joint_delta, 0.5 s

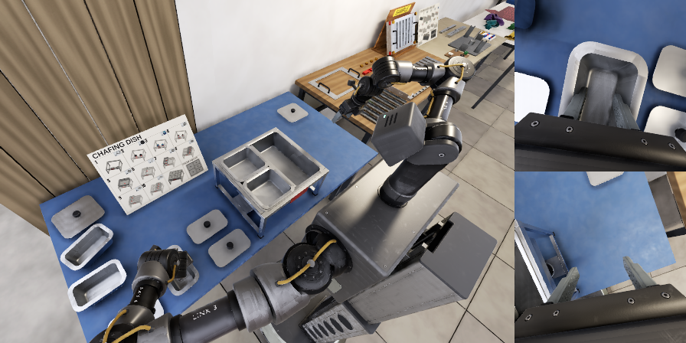R joints 145 66 -132 130 -78 5 -21, 436 -441 302, 30 -5 -95, -17 -99 0, 80. L joints 92 79 -123 122 -48 -27 -53, 398 472 55, 31 1 -95, 5 -100 0, 47. Torso joints 744. Base. Camera 42 466 987, 44 -44 -78, -64 -76 7

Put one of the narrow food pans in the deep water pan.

L553521538537404530545515 B500500500
